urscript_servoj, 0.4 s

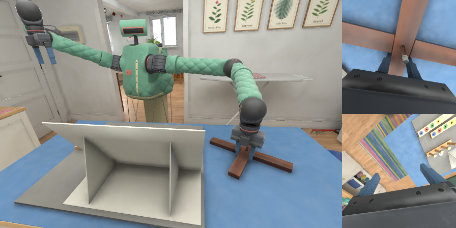R joints 117 25 -94 92 -65 97 -112, 737 3 396, 0 0 -100, 0 100 0, 110. L joints 112 93 -120 79 91 -82 -23, 553 932 16, 0 0 -100, 16 99 0, 40. Torso joints 594. Base. Camera 1135 937 449, -78 -46 -41, -49 87 -4
servoj([2.0372, 0.4372, -1.6332, 1.6132, -1.1430, 1.6890, -1.9534]) # right
rq_move(0) # right
servoj([1.9489, 1.6196, -2.0876, 1.3803, 1.5821, -1.4320, -0.3954]) # left
rq_move(163) # left
set_torso([0.594])
set_base([0.000, 0.000, 0.0000])

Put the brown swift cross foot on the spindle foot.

servoj([2.0370, 0.4351, -1.6334, 1.6110, -1.1429, 1.6895, -1.9536]) # right
servoj([1.9425, 1.6149, -2.0907, 1.3721, 1.5899, -1.4303, -0.4000]) # left
rq_move(87) # left
set_base([0.000, 0.000, -0.0003])
